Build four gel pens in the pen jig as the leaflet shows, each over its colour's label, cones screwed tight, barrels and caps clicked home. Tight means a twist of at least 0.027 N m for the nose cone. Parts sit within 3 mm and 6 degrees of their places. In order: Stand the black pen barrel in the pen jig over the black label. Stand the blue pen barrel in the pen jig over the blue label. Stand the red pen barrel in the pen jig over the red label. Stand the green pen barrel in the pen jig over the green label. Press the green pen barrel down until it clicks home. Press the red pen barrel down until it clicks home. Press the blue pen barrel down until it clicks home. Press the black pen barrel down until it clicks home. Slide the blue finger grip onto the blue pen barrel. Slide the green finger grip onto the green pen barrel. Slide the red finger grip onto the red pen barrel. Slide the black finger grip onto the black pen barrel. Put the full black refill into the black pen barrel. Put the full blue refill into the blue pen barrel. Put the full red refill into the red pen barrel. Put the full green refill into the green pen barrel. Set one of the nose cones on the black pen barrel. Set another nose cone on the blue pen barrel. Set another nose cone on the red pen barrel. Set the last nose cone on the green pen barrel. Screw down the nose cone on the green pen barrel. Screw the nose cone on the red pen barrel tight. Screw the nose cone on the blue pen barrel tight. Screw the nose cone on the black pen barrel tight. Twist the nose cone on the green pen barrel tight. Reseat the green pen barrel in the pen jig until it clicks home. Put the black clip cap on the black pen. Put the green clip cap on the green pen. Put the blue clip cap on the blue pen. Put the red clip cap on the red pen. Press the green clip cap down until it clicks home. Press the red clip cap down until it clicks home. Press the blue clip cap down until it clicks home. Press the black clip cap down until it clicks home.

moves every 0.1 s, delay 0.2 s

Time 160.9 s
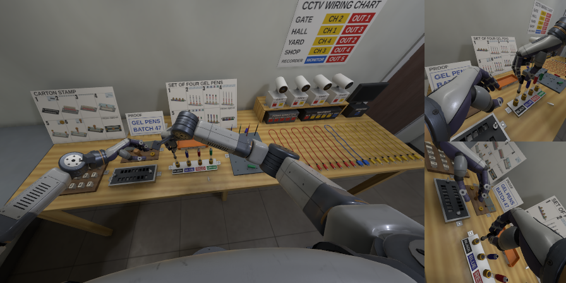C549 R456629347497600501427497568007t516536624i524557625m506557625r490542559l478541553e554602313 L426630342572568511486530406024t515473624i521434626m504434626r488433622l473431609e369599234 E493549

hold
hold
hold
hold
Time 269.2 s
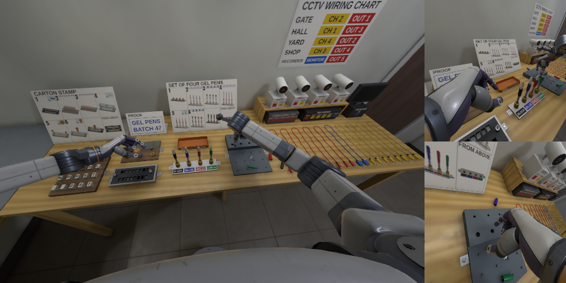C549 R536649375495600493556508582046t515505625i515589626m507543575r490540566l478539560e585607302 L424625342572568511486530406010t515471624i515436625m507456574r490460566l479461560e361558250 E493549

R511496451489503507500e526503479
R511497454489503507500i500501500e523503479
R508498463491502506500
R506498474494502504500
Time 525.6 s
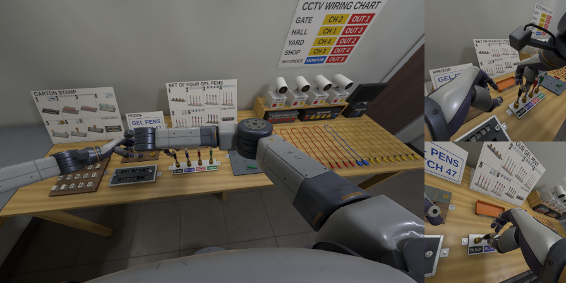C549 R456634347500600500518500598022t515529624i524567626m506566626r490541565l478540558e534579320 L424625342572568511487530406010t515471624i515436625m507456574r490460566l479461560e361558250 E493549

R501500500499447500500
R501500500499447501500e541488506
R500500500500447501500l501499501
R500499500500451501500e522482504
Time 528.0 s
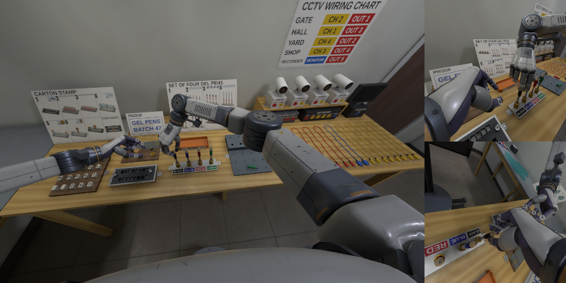C549 R456634348500600500431500428009t515535625i524560625m506558626r490540566l479539560e535576321 L424625342572568511486530406010t515471624i515436625m507456574r490460566l479461560e361558250 E493549

R500500501t500500499i500495500
Rt500503499i500499500m500496499
Rt501510497i499497498m499492497r500500499l500500499
Rt501515495i498495497m499491496r500500497l500500497
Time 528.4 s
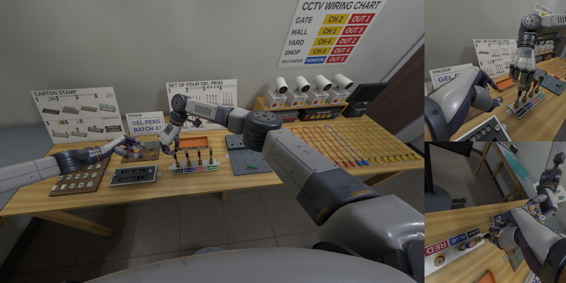C549 R456634348500600500431500428006t515536625i524556626m507558626r490540566l479539560e535576321 L424625342572568511486530406010t515471624i515436625m507456574r490460566l479461560e361558250 E493549

Rl501500497
Ri499494498r500500497
R500500500500506500500t501512496r500500497l501501498
R500500500500525499500l500500498
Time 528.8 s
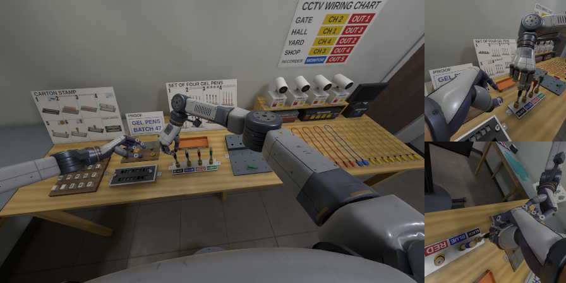C549 R456634348500600500431500428003t515539624i524557625m506556626r490540563l479539557e534576321 L424625342572568511486530406010t515471624i515436625m507456574r490460566l479461560e361558250 E493549

R501500500500541499500r500500497l500500498
R502500500500547500500m500493497l500500498
R501500500500545501500t502514495i498493497r500501497l500501498e540486505
R500500499500542501500t503515495i497491497m500492497l500501498
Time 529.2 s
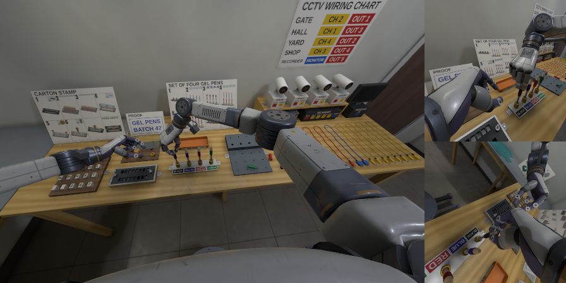C549 R456635348501600500409501459002t514539624i524557625m506555625r491540560l479539554e545576323 L424625342572568511486530406010t515471624i515436625m507456574r490460566l479461560e361558250 E493549

R499500499500538501500t505516494i497490496m500491496
R500500499500536500500t506514495i497492497r499501499l500501499e509488502
R500500499500536500500t507514495m499493496r499501499l500501499e505500500
R500500499500538500500t508516494i497490496
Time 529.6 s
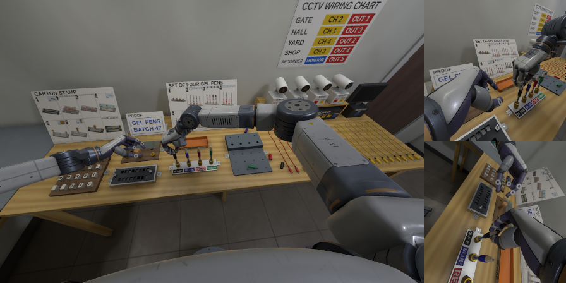C549 R456635348500600500401500515000t511540624i524557625m507553625r491541557l479541552e557569325 L424625342572568511486530406010t515471624i515436625m507456574r490460566l479461560e361558250 E493549

R500500499500541500500i498489496r500501499
R499500500500546500500i498488495m500498499
R498500500500550500500t510515495i497487495m500500501r500501499
R498500500500553500500
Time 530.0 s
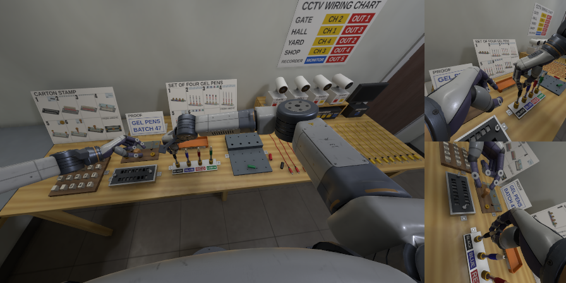C549 R456634347500600500423500564000t510542623i524557625m506549622r490542556l478541551e557570325 L424625342572568511486530406010t515471624i515436625m507456574r490460566l479461560e361558250 E493549

R499499501500554499500t508514495i497492497m500496498e458510494
R499500501500554499500
R499500501500554499500e449510488
R498500499500554499500t507515494i498491497m500494497
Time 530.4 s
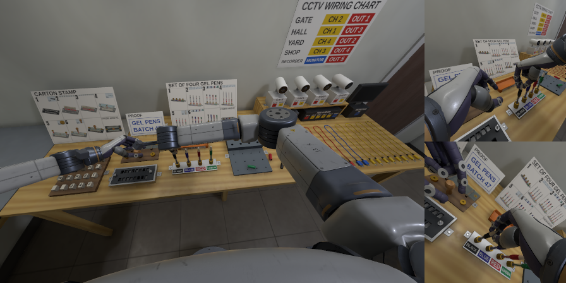C549 R456635347499600500494500600000t509543623i524557625m506550624r490543556l478541551e541576322 L424625342572568511486530406010t515471624i515436625m507456574r490460566l479461560e361558250 E493549

R497499498500549499500
R497500498500530499500
R497500498499512499500
R497500499
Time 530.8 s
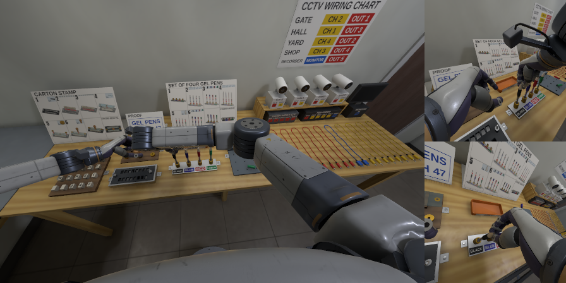C549 R456635347499600501554500584000t510543623i523554625m507553625r490543556l478541551e525580317 L424625342572568511486530406010t515471624i515436625m507456574r490460566l479461560e361558250 E493549

hold
hold
hold
hold
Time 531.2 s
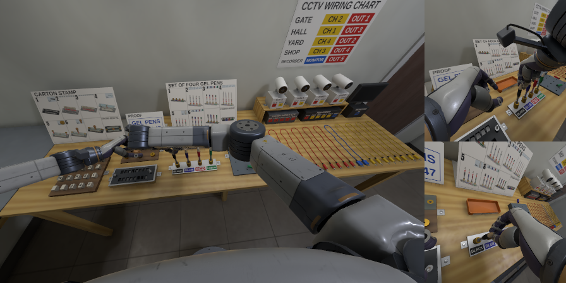C549 R456634347500600500556500583000t510543623i523554625m507553625r490543556l478541551e524580316 L424625342572568511486530406010t515471624i515436625m507456574r490460566l479461560e360558250 E493549

Rt507512496i499495498m499494497r500500501l500500501
Rt506500499i500502499m500502499r500499502l501499503
Rt505489501i501509500m500510500r500498506l501498507
Rt505485502i501510501m500512501r500498508l500499504
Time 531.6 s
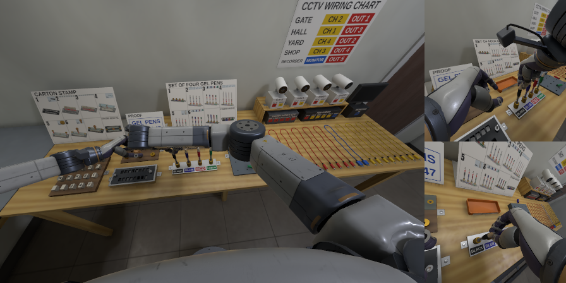C549 R456634347500600501556500583000t510543623i523555625m507553625r490543556l478541552e524580316 L424625342572568511486530406010t515471624i515436625m507456574r490460566l479461560e360558250 E493549

Rt507484502i501508501m499509501r500499507
Rl500500502
Rt501498500i500501500l500500502
Rt499501500
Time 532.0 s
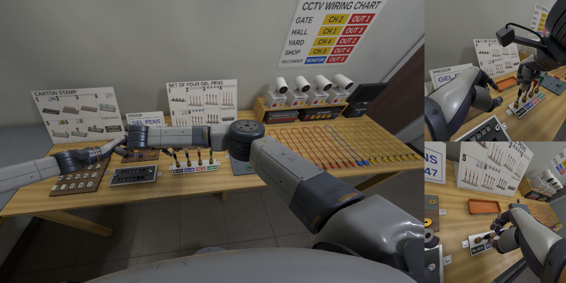C549 R455634347500600500556500583023t516527624i524565625m506565625r490540565l478540557e524580316 L424625342572568511486530406010t515471624i515436625m507456574r490460566l479461560e361558250 E493549

Rt499502500l500500501
hold
hold
R501484500l501499501e502488504
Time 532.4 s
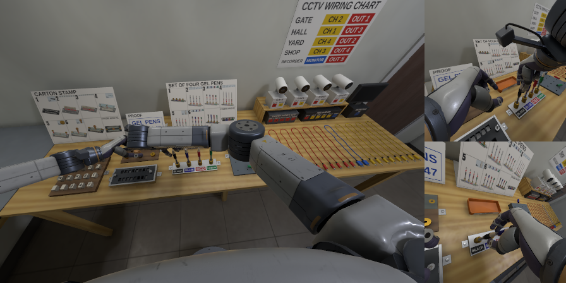C549 R455634347500600500556500583022t515528624i524565625m506565625r490540566l478540559e524580316 L424625342572568511486530406010t515471624i515436625m507456574r490460566l479461560e361558250 E493549

R503469501500499500500t500505499i499498499m500497499r500500499l501499500e505476508
R506470501500493500500t499500500i499500500m500499500r500499500l501500500e512475511
R508485500500486500500t500506499i500497500m500497499r500500499e519488510
R509494501500482500500t501511497i500494499m500495498r500500497l500500498e523495509
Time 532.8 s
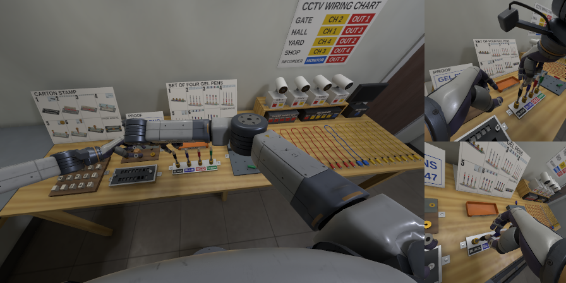C549 R456627347500600500555500584019t515530624i523564625m506564625r490540566l479539559e524576318 L424625342572568511486530406010t515471624i515436625m507456574r490460566l479461560e361558250 E493549

R509497502500480500500t502516495i499492498m500492497e527494509
R509499502500479500500t500495502i500502501m500503502r500500502l500500501
R510500501500479500500m500505502r500500502
R510499501500480500500t499489503m500505502r500500502
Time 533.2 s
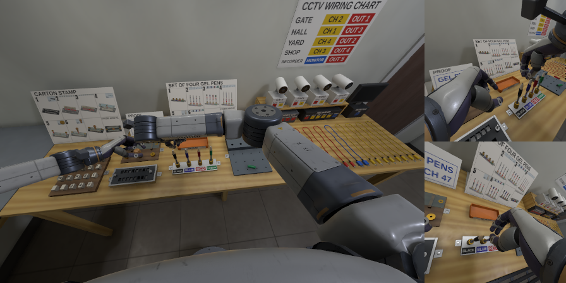C549 R459624348500600500532500595001t516542620i523558624m506558623r490540563l479539557e533571322 L424625342572568511486530406010t515471624i515436625m507456574r490460566l479461560e361558249 E493549

R510500501500480500500
R510500502500480500500
R511500502499480500500
R511500502499480500500e529494502
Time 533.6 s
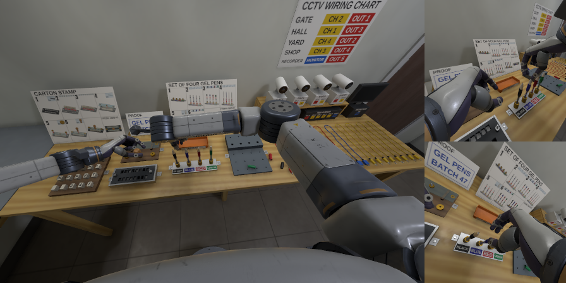C549 R464624348500600500500500600019t515530624i523564626m506564625r490540566l479539559e548569324 L424625342572568511486530406010t515471624i515436625m507456574r490460566l479461560e361558249 E493549

R510500501500480500500
R509500501500480500500
R508500501500480500500
R507500502500480501500
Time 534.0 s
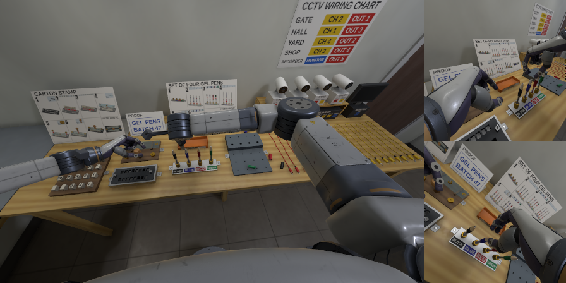C549 R468624349501600500471500596019t515530624i523564626m506564625r490540566l479539559e559568325 L424625342572568511486530406010t515471624i515436625m507456574r490460566l479461560e361558250 E493549

R507500501500480501500
R507500501500481500500
R507500501500480500500e519493498
R506500501499480500500
